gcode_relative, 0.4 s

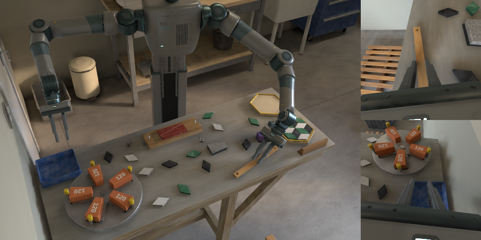R 579 -596 1063, 63 11 -77, 17 -99 0, 36. L 695 338 875, 32 -59 -74, -88 -48 0, 25. Base. Camera 1793 -266 2235, -72 13 -68, 17 99 1

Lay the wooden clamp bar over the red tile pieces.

T2 G91 G1 X-37.3 Y-52.4 Z54.4 A-0.2 B0.3 C-1.7 S14.8
